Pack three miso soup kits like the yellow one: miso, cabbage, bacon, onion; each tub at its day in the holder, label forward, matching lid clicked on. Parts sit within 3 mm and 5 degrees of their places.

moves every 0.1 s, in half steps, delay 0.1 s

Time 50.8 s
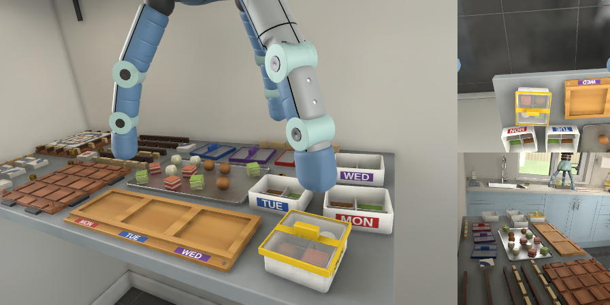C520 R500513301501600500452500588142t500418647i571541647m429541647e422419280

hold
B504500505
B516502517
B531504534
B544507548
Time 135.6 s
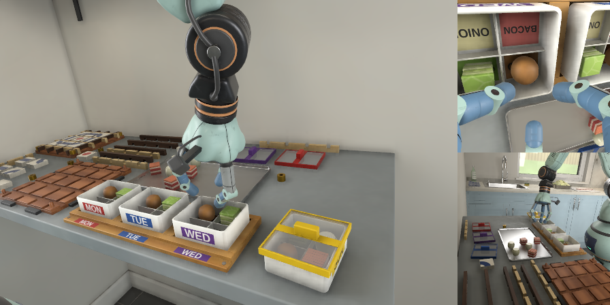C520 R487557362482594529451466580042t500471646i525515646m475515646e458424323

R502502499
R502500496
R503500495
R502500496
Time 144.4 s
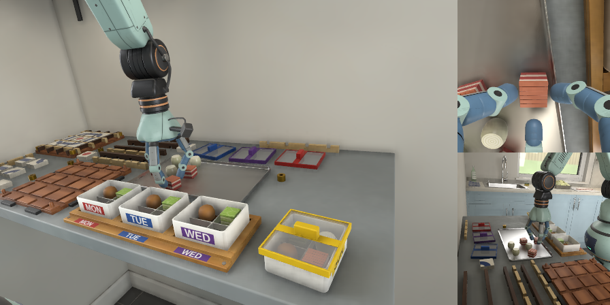C520 R458563399500600500407500463033t500476647i521512647m479512647e443432349

Rt500502498i495496496m502499498
Ri496495496
Rt500507498i494494498m504498499
Ri496494499
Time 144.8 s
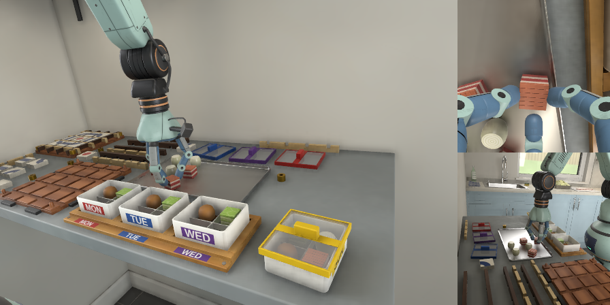C520 R458563399500600500407500463025t500477646i517512646m484509645e443432349

hold
R500496500i495493497
R496476498500498500500
R487454493500496500500
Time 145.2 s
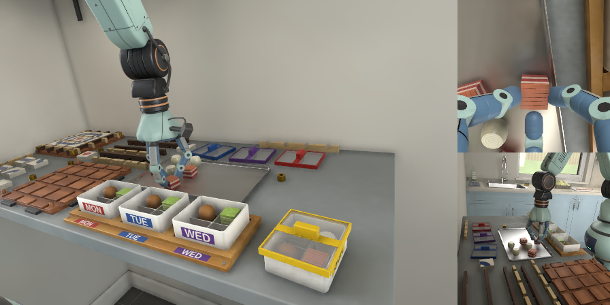C520 R458563399500600500407500463023t500479646i518512647m487508645e443432348

R462446479500492500500
R440450467500486500500
R414466454500482500500
R399484445500480500500
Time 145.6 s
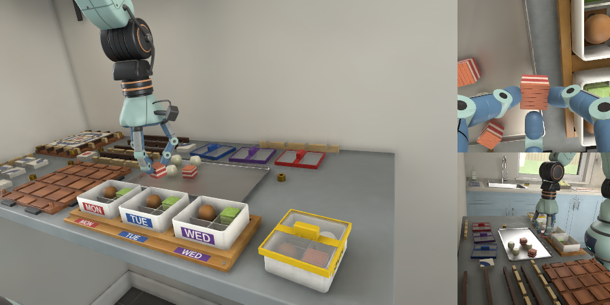C520 R451552394500600500409500458022t500479647i517512647m487508645e437424339

R395500443498478501500i495492497
R400512447498478501500
R427524461500484503500
R457530476500490503500
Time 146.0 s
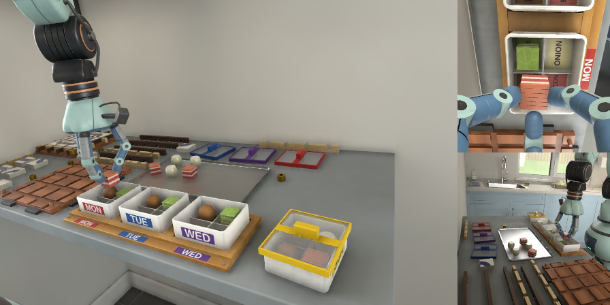C520 R428552382501600500417501444022t500479647i518512647m487508645e429419331

R481522489
hold
hold
hold
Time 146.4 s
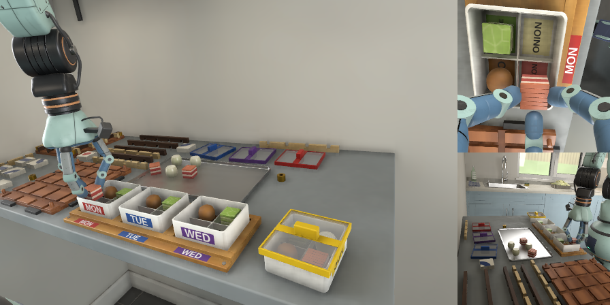C520 R422556379500600500420500440022t500479647i518512647m487508645e428420333

R498502501500504500500
R500504503500508500500t500504499i497494498
R500504503500506500500t500501500i499498500
Rt500499500i501501500m499501500
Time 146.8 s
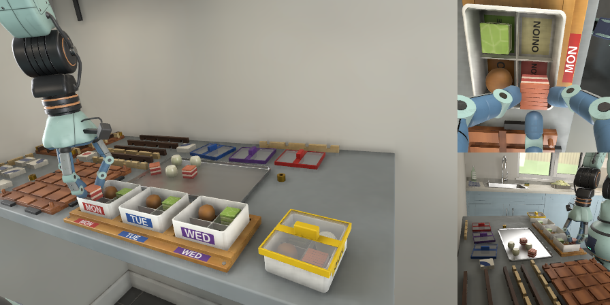C520 R422556379500600500418500442022t500479647i518512647m487508645e428420334

Rt500497500i503502500m497502500
Rt500495499i505503499m495503500
Rt500493499i507503499m491505501
Rt500496500i505501500m492504502
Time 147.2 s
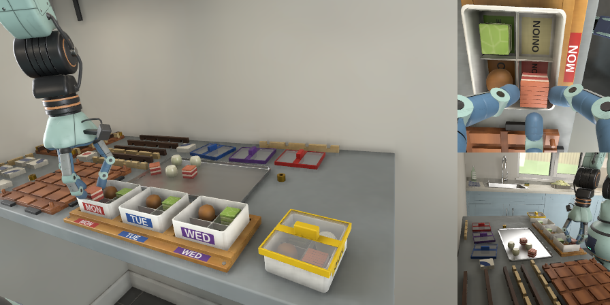C520 R422556380500600500418500443029t500475647i520514647m485509644e428420334

Rm493503501
Rm496502501
Ri500499500
hold
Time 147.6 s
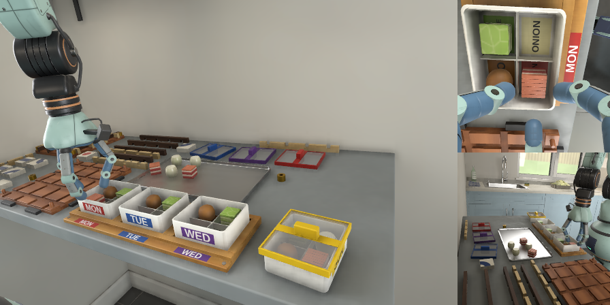C520 R422557380500600500418500443041t500471647i525515647m477513646e428420334

hold
R509490518500506500500
R520482541500516500500
R535488569500536500500
R546498592500554500500
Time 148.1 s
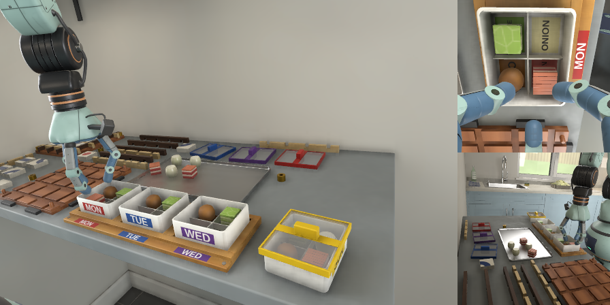C520 R424554384500600500415500448041t500471647i525514647m476514646e428420335

R550506603499562498500
R551508605499564498500
R551510605502564499500
R550512601502562499500
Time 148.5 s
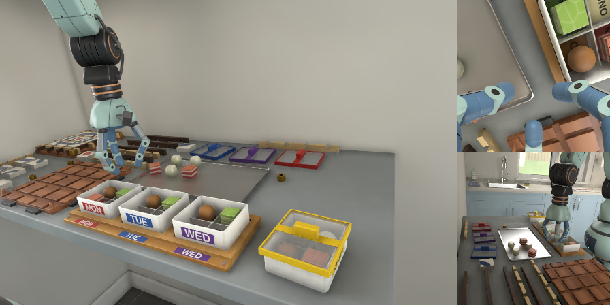C520 R435555405500600499401500490041t500471647i525514647m476514646e432428347

R539514577502546499500
R527514553502530499500
R513506526502514499500
R503502507
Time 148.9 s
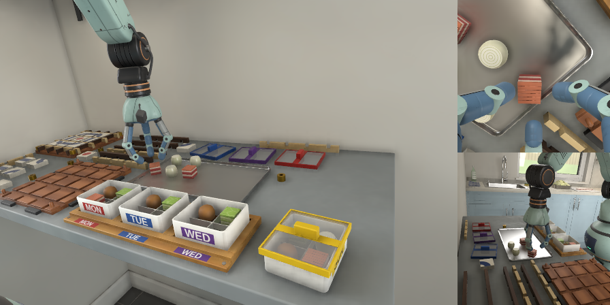C520 R444557422500600499403500525041t500471647i525514647m476514646e436438358

hold
hold
R498512504
R495524507500498500500
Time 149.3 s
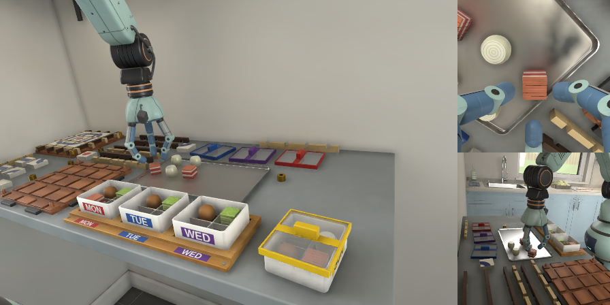C520 R444558423500600500404500527041t500471647i525514647m476514646e436438359

R497526505
R498520501
R500510500
hold
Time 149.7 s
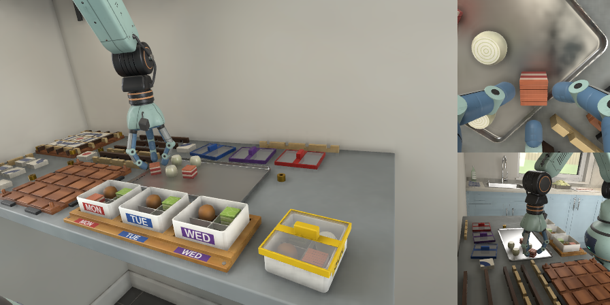C520 R444563425500600500404500526041t500471647i525514647m476514646e436441362

R500500500
Rt500507500i495497500m504498500
Rt500513500i489494500m510494500
hold
Rt500503498i496498498m503498498
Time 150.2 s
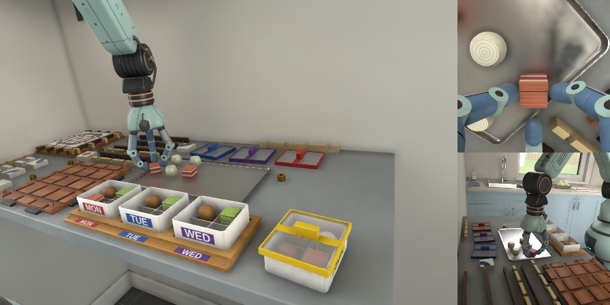C520 R444563424500600500404500526032t500477647i521512647m479512646e436441362

Rt500502497i496495496m502499498
hold
Rt500507498i494493497m504498499
Ri494494498
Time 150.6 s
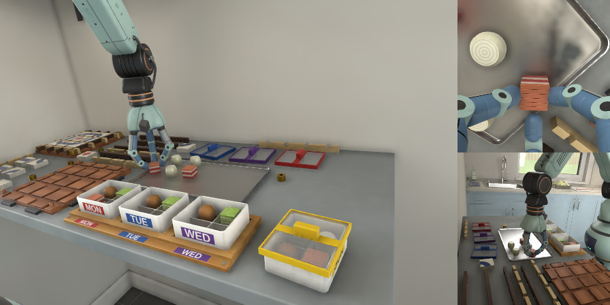C520 R444563424500600500404500526025t500478646i518512646m484509645e436441362

hold
R500496500
R501480494500498500500i494492497
R501462482500494500500
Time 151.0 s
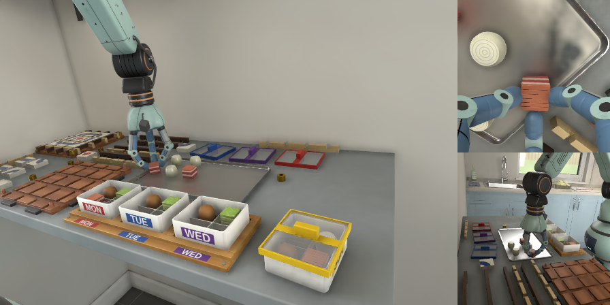C520 R444563424500600500404500526022t500480647i518513647m488507644e436441362

R504456451500482500500
R508464421500468500500
R511472399500458500500
R512480388500454500500
